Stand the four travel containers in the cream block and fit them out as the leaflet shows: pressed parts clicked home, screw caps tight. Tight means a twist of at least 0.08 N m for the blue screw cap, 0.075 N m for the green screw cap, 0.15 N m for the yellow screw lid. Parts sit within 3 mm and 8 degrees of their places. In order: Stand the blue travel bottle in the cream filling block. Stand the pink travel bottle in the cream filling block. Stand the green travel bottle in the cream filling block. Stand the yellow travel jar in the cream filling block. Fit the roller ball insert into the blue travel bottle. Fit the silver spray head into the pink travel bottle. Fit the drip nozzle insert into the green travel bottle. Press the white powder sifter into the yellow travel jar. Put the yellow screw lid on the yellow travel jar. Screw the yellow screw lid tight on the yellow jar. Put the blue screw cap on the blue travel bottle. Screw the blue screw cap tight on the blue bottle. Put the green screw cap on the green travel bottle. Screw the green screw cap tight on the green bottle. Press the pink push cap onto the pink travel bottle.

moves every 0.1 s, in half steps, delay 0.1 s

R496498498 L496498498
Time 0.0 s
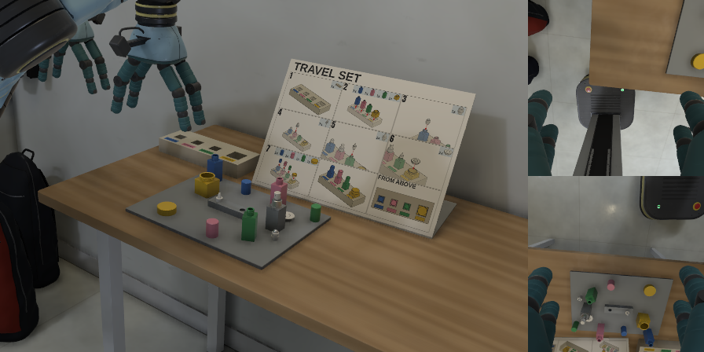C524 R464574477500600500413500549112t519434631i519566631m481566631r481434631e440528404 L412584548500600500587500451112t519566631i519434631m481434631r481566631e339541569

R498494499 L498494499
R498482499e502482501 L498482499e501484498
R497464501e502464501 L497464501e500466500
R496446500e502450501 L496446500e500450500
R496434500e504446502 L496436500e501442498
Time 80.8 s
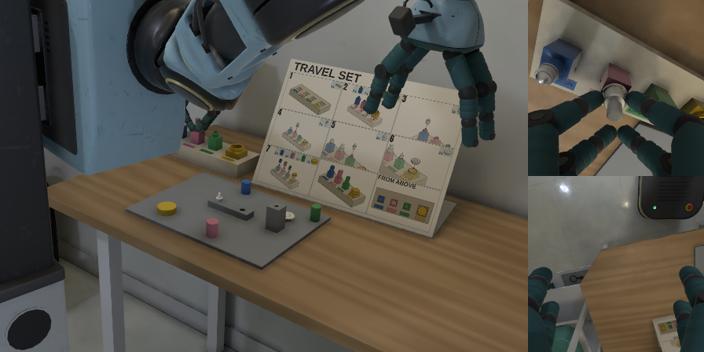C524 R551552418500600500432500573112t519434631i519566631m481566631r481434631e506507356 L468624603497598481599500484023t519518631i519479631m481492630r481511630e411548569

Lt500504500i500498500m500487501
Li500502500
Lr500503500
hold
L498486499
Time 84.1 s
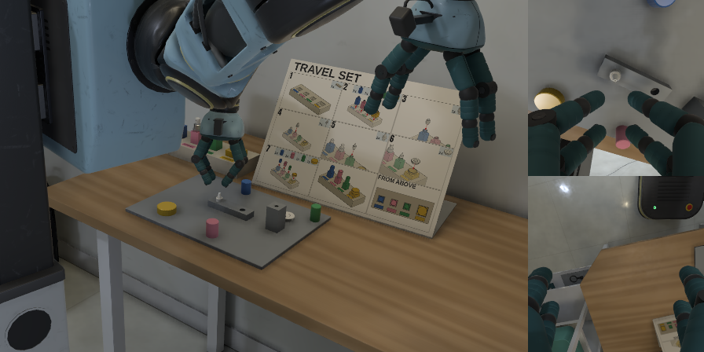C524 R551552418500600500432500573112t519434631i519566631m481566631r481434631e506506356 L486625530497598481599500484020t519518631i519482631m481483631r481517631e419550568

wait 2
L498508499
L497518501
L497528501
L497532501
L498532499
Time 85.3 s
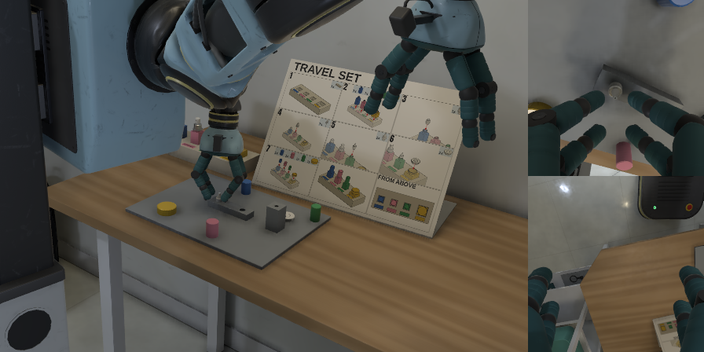C524 R551552418500600500432500573112t519434631i519566631m481566631r481434631e506506356 L486634530497598481599500484020t519518631i519482631m481483631r481517631e421554567

hold
L497500501t500496500i500504500m500504500r500496500
hold
Lt500495500i500505500
Lt500495500i500505500m500504500r500496500
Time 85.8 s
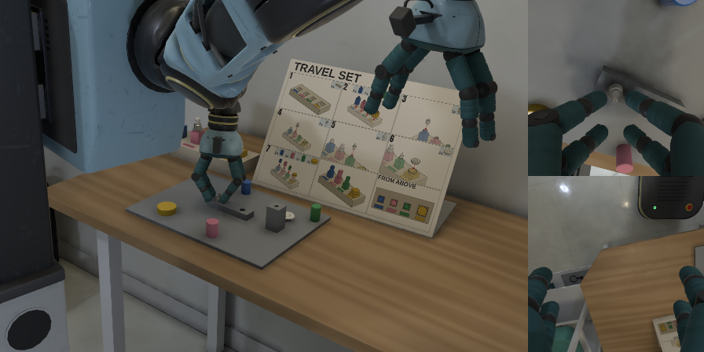C524 R551552418500600500432500573112t519434631i519566631m481566631r481434631e506506356 L486634530497598481599500484013t519514631i519485631m481486631r481514631e421554567

Lt500496500i500504500m500504500r500496500
Lt500495500i500504500m500504500
Lt500495500i500505500m500504500r500496500
Lt500495500m500504500r500496500
Lt500501500i500499500m500504500
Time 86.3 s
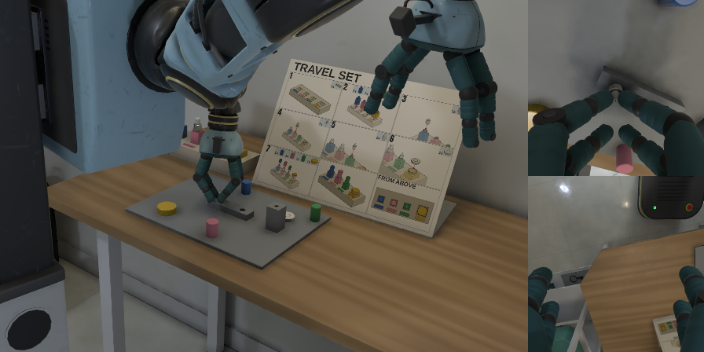C524 R551552418500600500432500573112t519434631i519566631m481566631r481434631e506506356 L486634530497598481599500484002t519509631i519490631m481491631r481509631e421554567

Lt500501500i500499500m500504501r500496501
Lm500504500r500496500
Lt500495499i500506498m500503499r500497499
Lt500493498i500509497m500505497r500495497
L498494499
L498488499i500509497m500505497r500495497
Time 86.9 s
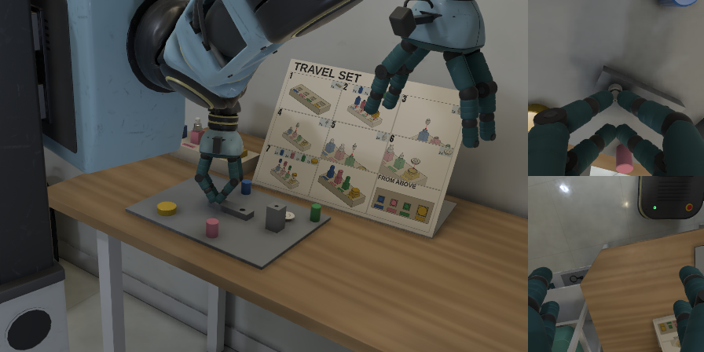C524 R551552418500600500432500573112t519434631i519566631m481566631r481434631e506506356 L486634530497598481599500484001t518508631i519490631m481494631r481507631e421554567

L498476499
L498466499
L498464499i500508497
L497468501
L497480501
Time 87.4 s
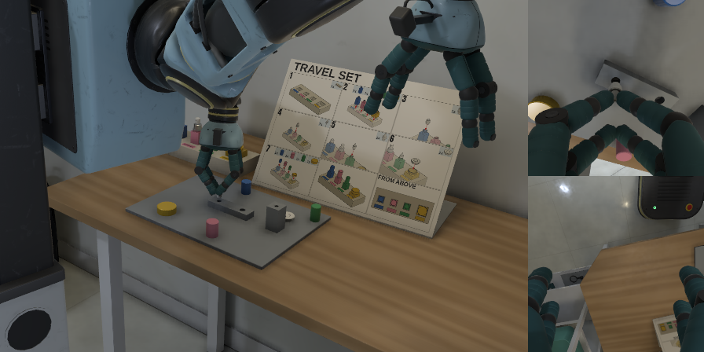C524 R551552418500600500432500573112t519434631i519566631m481566631r481434631e506506356 L486629530497598481599500484001t519508631i519491631m481494630r481506630e420551568

hold
hold
hold
L498496513
L495492531497500501500
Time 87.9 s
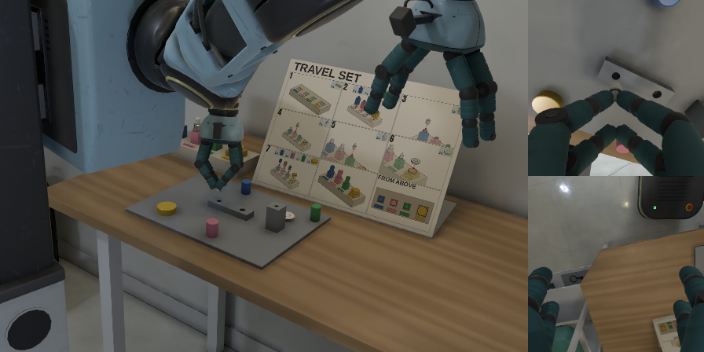C524 R551552418500600500432500573112t519434631i519566631m481566631r481434631e506506356 L486627530497598481599500484001t519508631i519491631m481494630r481506630e419551568

L492484563495500502500
L491478592493500501500
L491472614491500500500
L488470624490500502500
L489470627489500503500
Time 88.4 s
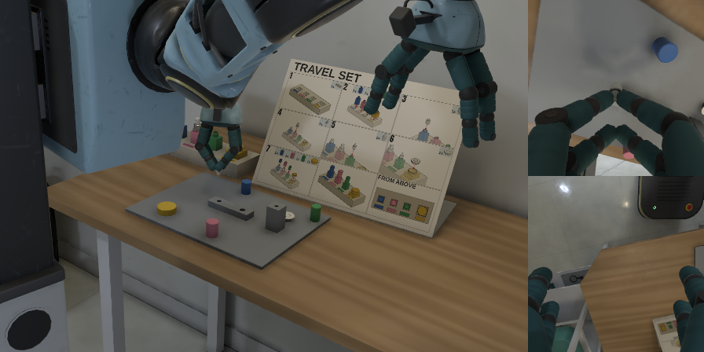C524 R551552418500600500432500573112t519434631i519566631m481566631r481434631e506506356 L484622550496597475599500484001t519508631i519491631m481494630r481506630e413548569

L489470627489500503500
L489468627490500502500
L487468626490500502500
L488470624490500502500
L490474621490500502500
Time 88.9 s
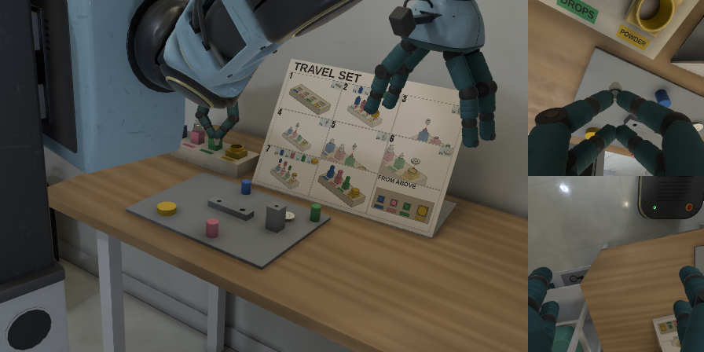C524 R551552418500600500432500573112t519434631i519566631m481566631r481434631e506506356 L481616577495594466599500484001t519508631i519491631m481494630r481506630e414547569

L491482605493500501500
L494492587495500502500
L495504558
L497512532
hold
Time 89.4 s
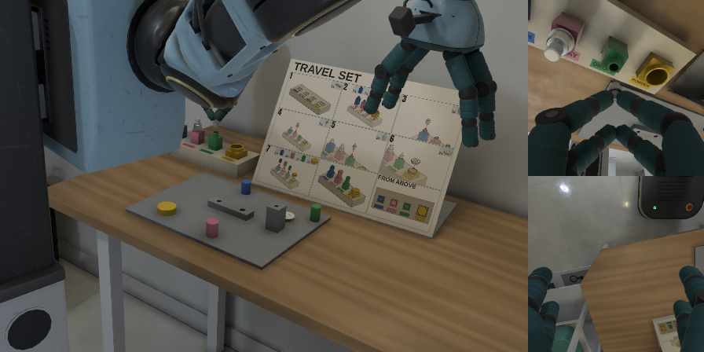C524 R551552418500600500432500573112t519434631i519566631m481566631r481434631e506506356 L480614595494592461599500484001t518508631i519491631m481494630r481506630e426548567

L498506504
hold
hold
hold
L496500498507500499500
L497500496514500498500
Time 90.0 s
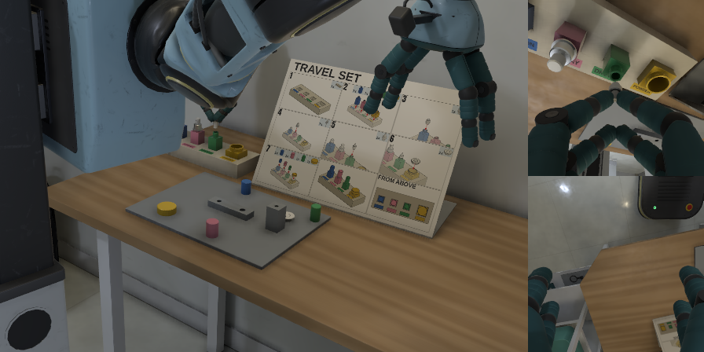C524 R551552418500600500432500573112t519434631i519566631m481566631r481434631e506506356 L480615595494592462599500484001t519508631i519491631m481494630r481506630e426548567

L496502495522500496500
L496502494528500494500e452480514
L496502494523500494500
L498500495518500496500
hold
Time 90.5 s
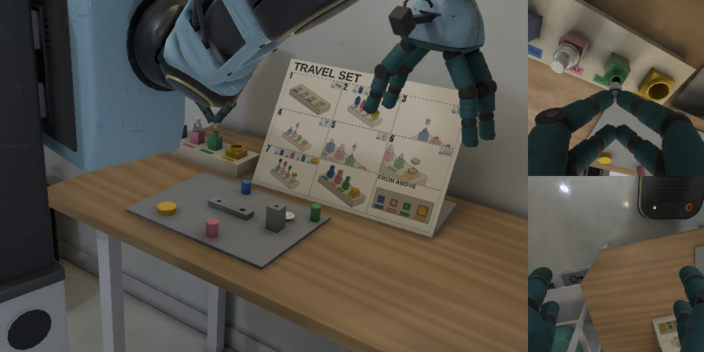C524 R551552418500600500432500573112t519434631i519566631m481566631r481434631e506505356 L479616595496597478599500484001t518508631i519491631m481494630r481506630e416545569

hold
hold
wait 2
L496504498
L497508496
L497512496
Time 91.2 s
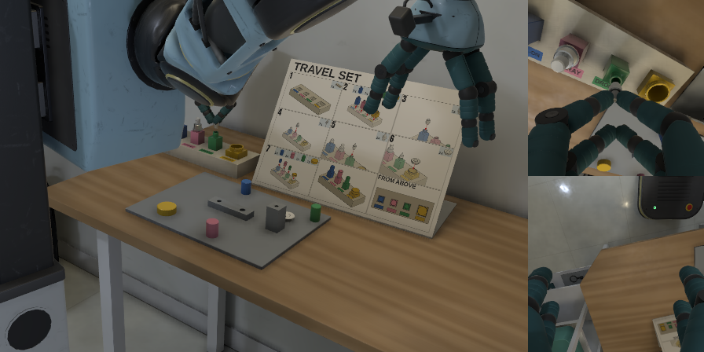C524 R551552418500600500432500573112t519434631i519566631m481566631r481434631e506505356 L479616595497598481599500484001t519508631i519491631m481494630r481506630e416545569

L499512497
L498514499
L498512499
L498514499
L498514499
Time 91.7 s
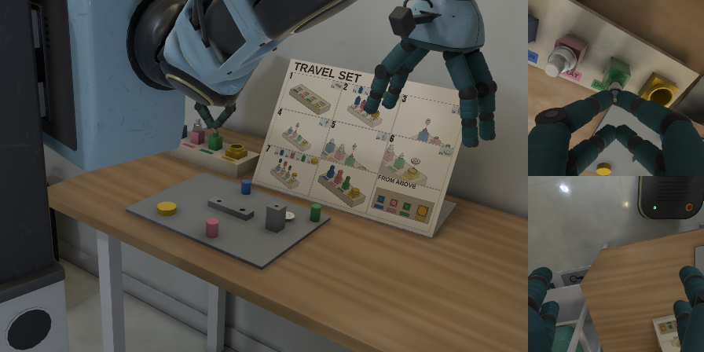C524 R551552418500600500432500573112t519434631i519566631m481566631r481434631e506505356 L479619595497598480599500484001t519508631i519491631m481494630r481506630e416546569

L498514499
L498514499
L498518499
L497520501
hold
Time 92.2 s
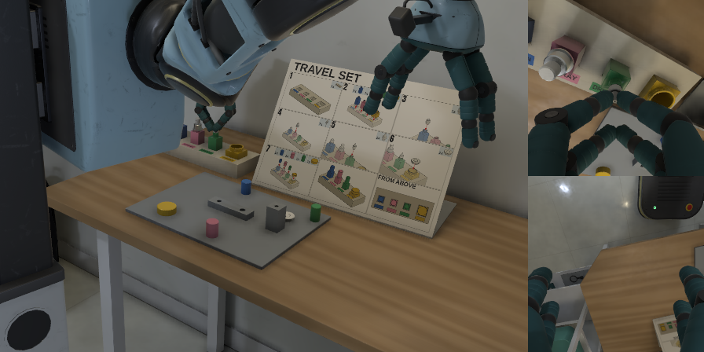C524 R551552417500600500432500573112t519434631i519566631m481566631r481434631e506505356 L480621595497598481599500484001t518507631i519490631m481494630r481506630e417547569

hold
L496510500
L496502500
L496496500
L496490500
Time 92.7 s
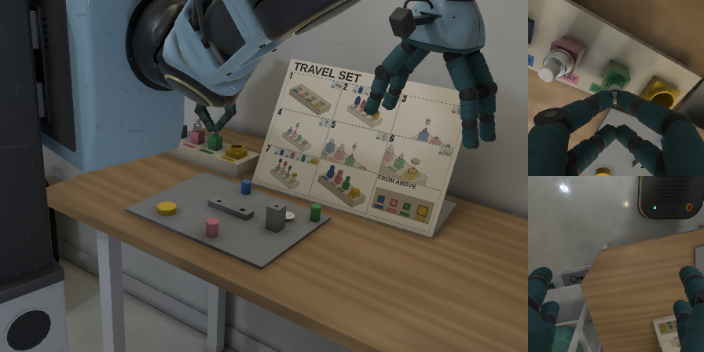C524 R551552418500600500432500573112t519434631i519566631m481566631r481434631e506505356 L480621595497598481599500484001t518507631i519490631m481494630r481506630e417547569

L496490498
L496490498
hold
L498494499
hold
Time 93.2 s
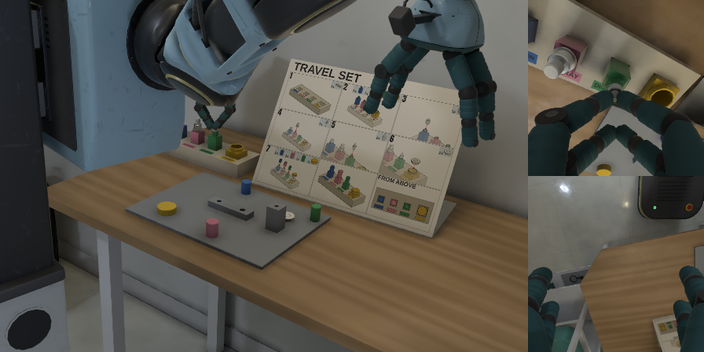C524 R551552418500600500432500573112t519434631i519566631m481566631r481434631e506505356 L479619595497598481599500484001t518507631i519490631m481494630r481506630e416546569

hold
hold
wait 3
L499498497
hold
hold
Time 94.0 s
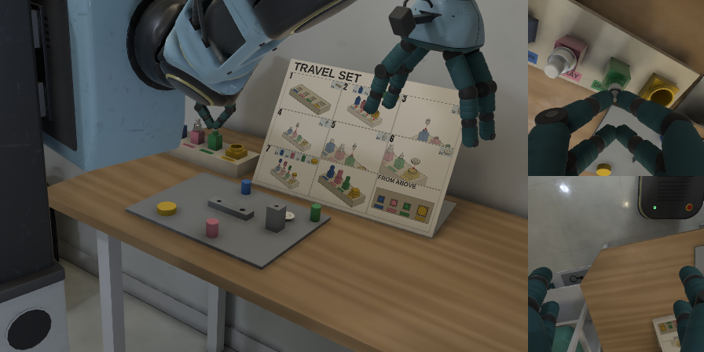C524 R551552418500600500432500573112t519434631i519566631m481566631r481434631e506505356 L479619595497598481599500484001t518507631i519490631m481494630r481506630e416546569

hold
L498504499
L498508499t500496499i500506498m500504499r500496499
Lt500499499i500502499m500501499r500499499
L498504499t500501500i500499500m500499500r500501500
Lt500503500i500497500m500497500r500503500
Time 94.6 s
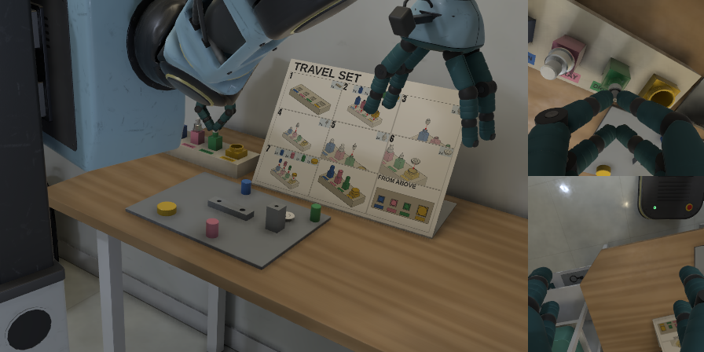C524 R551552418500600500432500573112t519434631i519566631m481566631r481434631e506505356 L479620595497598480599500484003t518508631i519490632m481493631r481507630e416546569

Lt500505500i500495500m500495500r500505500
Lt500509499i500493499m500492500r500507500
Lt500506499i500496499
Lt500503500r500505501
L498496499
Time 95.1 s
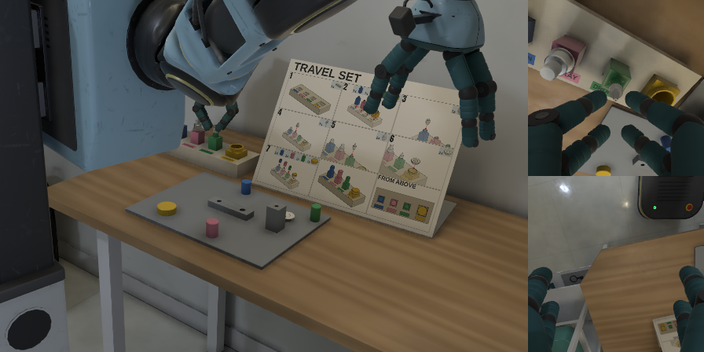C524 R551552418500600500432500573112t519434631i519566631m481566631r481434631e506505356 L479620595497598481599500484016t518516631i519484631m481486631r481514630e416547569

L499484497
L499468493500504500500r500501500
L510458471498524499500
L520456447497548501500t500506500i500494501m500494501r500506500
L531470426495572502500t500513500i500487500m500486500r500513500
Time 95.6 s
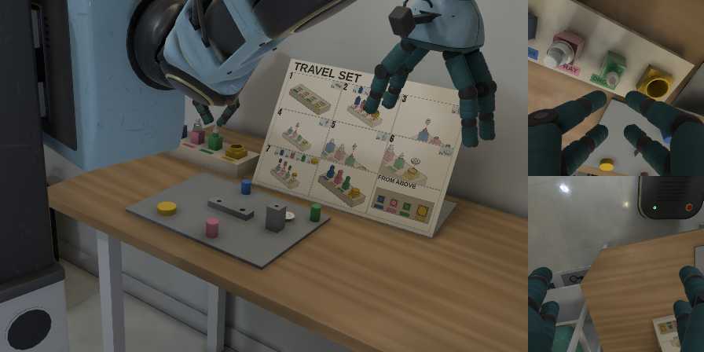C524 R551552418500600500432500573112t519434631i519566631m481566631r481434631e506505356 L481614591495598481596500472017t518517631i519483631m481484631r481517631e416544569

L535486419494588504500
L535502419494598504500
L534510425495600504500i500496500m500496500
L532512429495600504500
L532512433496600507500
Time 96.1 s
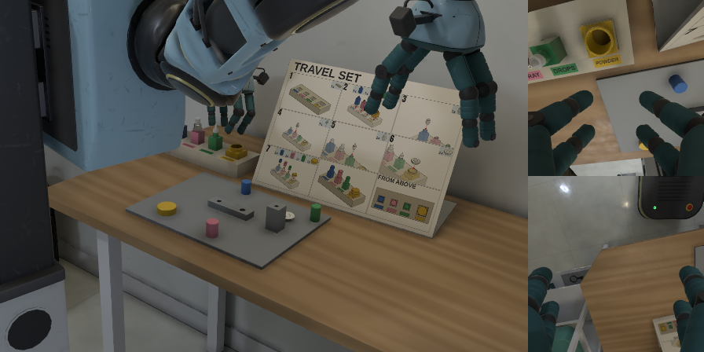C524 R551552418500600500432500573112t519434631i519566631m481566631r481434631e506505356 L489614574479597487555500416041t518529631i519471631m481471631r481529631e426544567

L534514434496600507500
L536514438499602506500e562496476
L538514439499602506500
L538514439500600504500
L539514437502600505500
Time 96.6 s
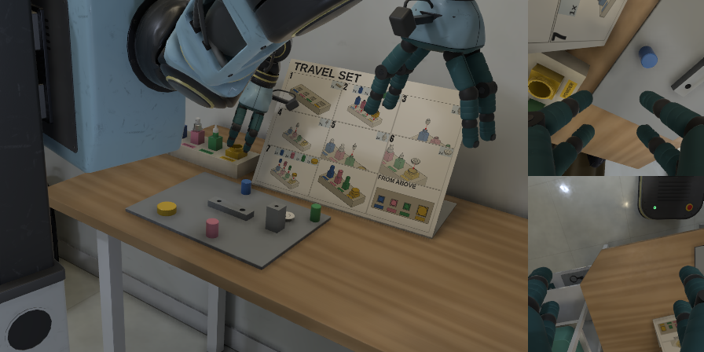C524 R551552418500600500432500573112t519434631i519566631m481566631r481434631e506506356 L497617561471595506481500402042t518529631i519471631m481471631r481529631e440544562

L542514436502600505500
L543514434504600506500
L545514433504600505500
L545514429505598503500
L546514427504598502500
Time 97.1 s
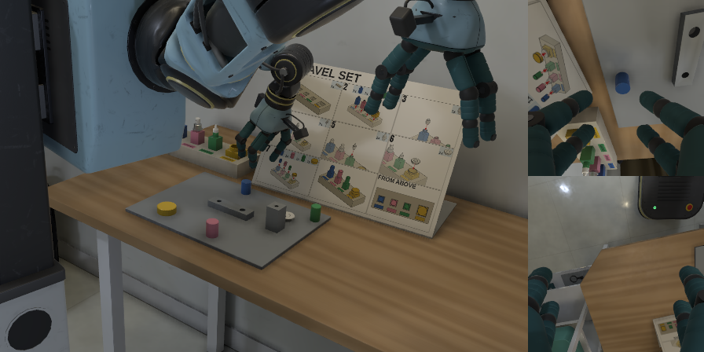C524 R551552418500600500432500573112t519434631i519566631m481566631r481434631e506506356 L508621548479594528419500441042t518529631i519471631m481471631r481529631e450544556

L549516422504596502500
L550520420504594500500
L545524424504584500500
L538526434504570500500
L526524453503546499500
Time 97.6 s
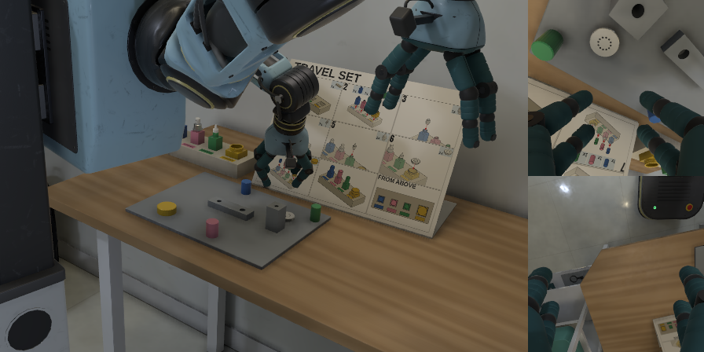C524 R551552418500600500432500573112t519434631i519566631m481566631r481434631e506506356 L519625532501592539400499504042t518529631i519471631m481471631r481529631e459545548

L515522470501526498500
L506514485
L501508494
L498502499
hold
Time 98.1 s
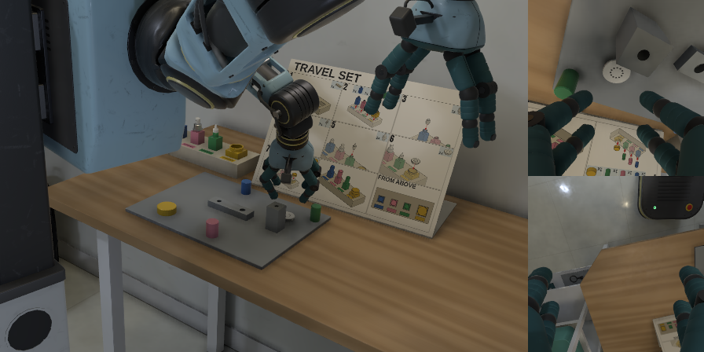C524 R551552418500600500432500573112t519434631i519566631m481566631r481434631e506506356 L522628528506592539401500516042t518529631i519471631m481471631r481529631e461546545

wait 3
L496500503
hold
hold
L497498501
hold
hold
L497508501
L497520501
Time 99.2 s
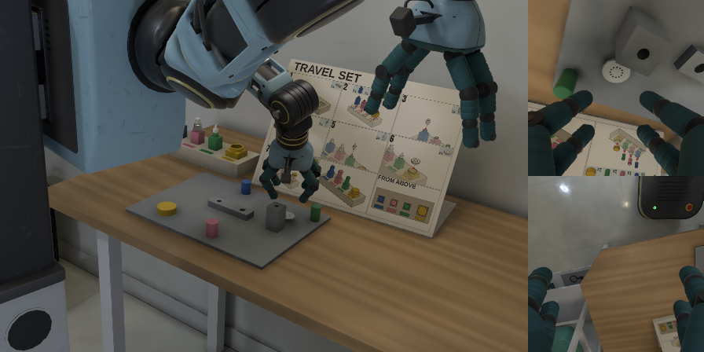C524 R551552418500600500432500573112t519434631i519566631m481566631r481434631e506506356 L522628528506592539401500516042t518529631i519471631m481471631r481529631e460546545

L497530501
L497534501
L497534501499502497500
L498532499
L497524501
